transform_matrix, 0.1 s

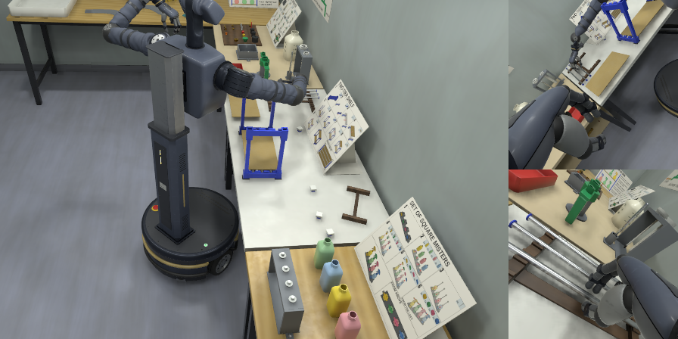R 720 -74 26, 14 13 -98, 72 67 19, 20, tips 15 29 124, 24 64 126, 6 64 125, -10 40 66, -22 39 60. L 329 469 338, 0 0 -100, -42 91 -1, 28, tips 15 -26 124, 23 -68 125, 7 -68 126, -10 -40 66, -21 -39 60. Base. Camera -1118 -1210 1222, 63 45 -63, 63 -77 8
right matrix: -0.685 0.716 0.137 0.720 0.729 0.672 0.131 -0.074 0.002 0.189 -0.982 0.026; gripper: 0.020; thumb: 0.015 0.029 0.124; index: 0.024 0.064 0.126; middle: 0.006 0.064 0.125; ring: -0.010 0.040 0.066; little: -0.022 0.039 0.060
left matrix: -0.908 -0.419 0.004 0.329 -0.419 0.908 -0.005 0.469 -0.002 -0.006 -1.000 0.338; gripper: 0.028; thumb: 0.015 -0.026 0.124; index: 0.023 -0.068 0.125; middle: 0.007 -0.068 0.126; ring: -0.010 -0.040 0.066; little: -0.021 -0.039 0.060
base: 0.000 0.000 0.000

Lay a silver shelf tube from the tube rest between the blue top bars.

right matrix: -0.685 0.716 0.137 0.720 0.729 0.672 0.130 -0.074 0.001 0.189 -0.982 0.026; gripper: 0.018; thumb: 0.015 0.031 0.124; index: 0.024 0.062 0.126; middle: 0.006 0.062 0.125; little: -0.021 0.039 0.060
left gripper: 0.027; thumb: 0.016 -0.026 0.124; middle: 0.007 -0.068 0.125; little: -0.021 -0.039 0.059
